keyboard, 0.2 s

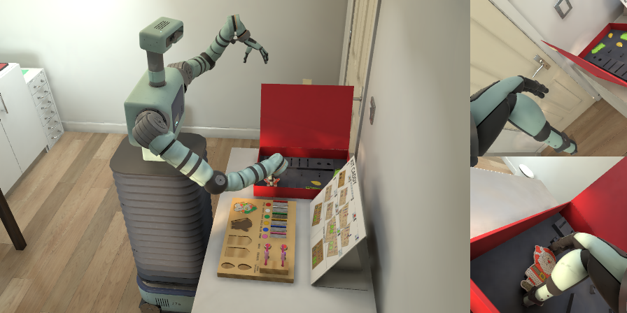R 111 1248 1503, 0 100 2, -1 -2 100, 80, tips 13 -7 104, 18 85 105, 3 85 105. L 62 859 1931, 0 100 0, -99 0 13, 81, tips 13 11 103, 18 -89 104, 4 -89 105. Base. Camera 1266, -2 59 81, 100 4 0

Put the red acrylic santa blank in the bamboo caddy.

R> x5 thumb 0 -1 0 index 0 1 1 middle 0 -4 0
